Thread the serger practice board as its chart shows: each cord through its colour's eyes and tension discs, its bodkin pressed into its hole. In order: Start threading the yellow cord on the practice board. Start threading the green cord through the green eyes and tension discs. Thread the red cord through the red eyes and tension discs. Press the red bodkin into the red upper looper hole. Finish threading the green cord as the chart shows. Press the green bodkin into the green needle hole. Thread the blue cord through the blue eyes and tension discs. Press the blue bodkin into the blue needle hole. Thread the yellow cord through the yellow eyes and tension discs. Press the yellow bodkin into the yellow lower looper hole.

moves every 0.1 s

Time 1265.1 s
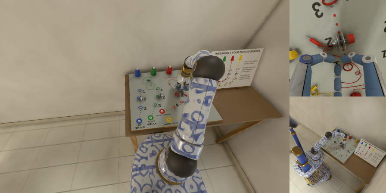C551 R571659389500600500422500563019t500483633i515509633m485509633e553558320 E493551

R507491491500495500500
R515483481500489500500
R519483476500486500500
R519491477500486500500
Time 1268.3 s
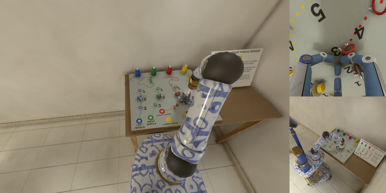C551 R578663366500600500442500581018t500483633i514508632m485509633e553548309 E493551

R500500500
R500499500i503501503
R500498500
R500498500
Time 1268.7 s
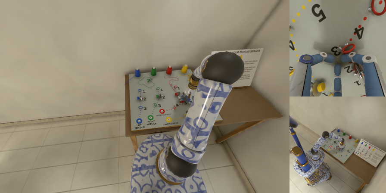C551 R578663365500600500442500581020t500483633i516509634m485509633e553548308 E493551

R500498500
R500497500i499500499
R500497500
R500495500t500498500i500500498m499501500
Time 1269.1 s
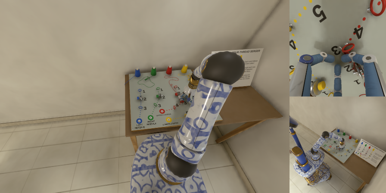C551 R578661365500600500442500581020t500483633i516509634m485509633e553548308 E493551

R500491500
R500487500
R500486500m499500500
R500489500
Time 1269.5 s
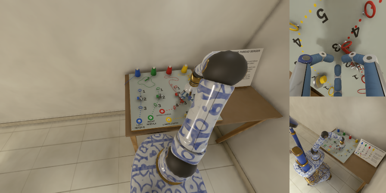C551 R578656365500600500442500581022t500481633i516509632m484509633e552546305 E493551

R500494500
hold
hold
hold
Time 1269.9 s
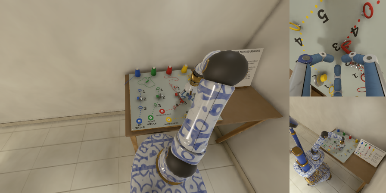C551 R578655365500600500442500581022t500481633i516509632m484509633e552546305 E493551

hold
hold
hold
hold
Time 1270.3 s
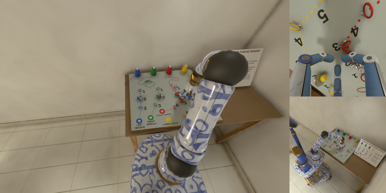C551 R578655365500600500442500581022t500481633i516509632m484509633e552546305 E493551

hold
hold
hold
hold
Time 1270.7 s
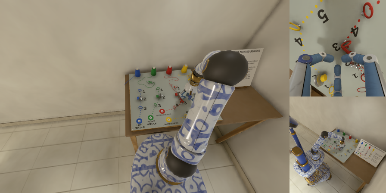C551 R578655365500600500442500581022t500481633i516509632m484509633e552546305 E493551

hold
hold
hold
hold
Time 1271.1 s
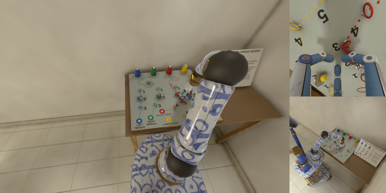C551 R578655365500600500442500581022t500481633i516509632m484509633e552546305 E493551

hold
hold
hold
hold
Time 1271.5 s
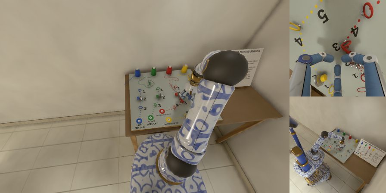C551 R578655365500600500442500581022t500481633i516509632m484509633e552546305 E493551

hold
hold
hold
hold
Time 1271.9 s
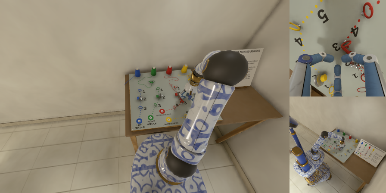C551 R578655365500600500442500581022t500481633i516509632m484509633e552546305 E493551

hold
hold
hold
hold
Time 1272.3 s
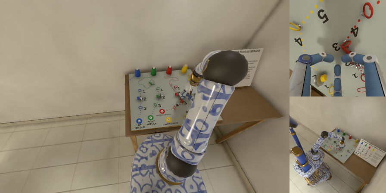C551 R578655365500600500442500581022t500481633i516509632m484509633e552546305 E493551

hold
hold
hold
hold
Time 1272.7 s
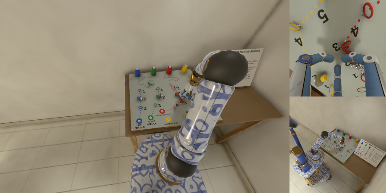C551 R578655365500600500442500581022t500481633i516509632m484509633e552546305 E493551

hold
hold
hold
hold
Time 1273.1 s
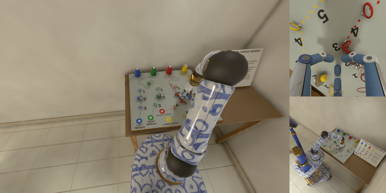C551 R578655365500600500442500581022t500481633i516509632m484509633e552546305 E493551

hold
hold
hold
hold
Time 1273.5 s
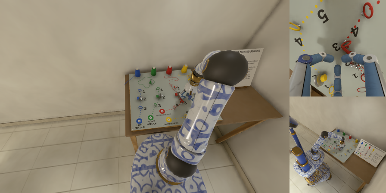C551 R578655365500600500442500581022t500481633i516509632m484509633e552546305 E493551

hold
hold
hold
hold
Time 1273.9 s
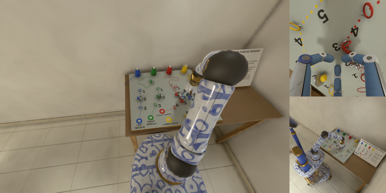C551 R578655365500600500442500581022t500481633i516509632m484509633e552546305 E493551

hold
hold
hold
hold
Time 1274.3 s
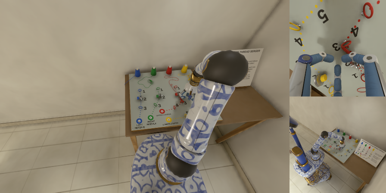C551 R578655365500600500442500581022t500481633i516509632m484509633e552546305 E493551

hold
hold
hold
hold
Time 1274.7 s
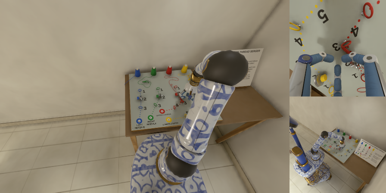C551 R578655365500600500442500581022t500481633i516509632m484509633e552546305 E493551

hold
R493484505t500502500i498499500m502499500
R485470511t500502499i498499499m503499499
R475470518t500502500i499499500m501499500
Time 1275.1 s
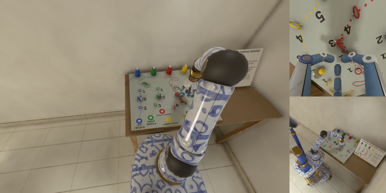C551 R574647369501600500442500581019t500482632i515508632m485508633e549544303 E493551

R468476525
R463483529
R461489529500500501500
R460493530
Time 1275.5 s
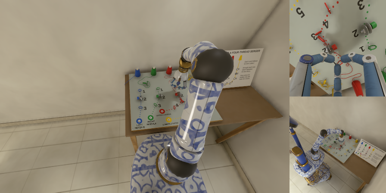C551 R558640381500600500442500581018t500483633i515508632m485508633e544546307 E493551

R460496530
R460498530
R460501530
R460504530
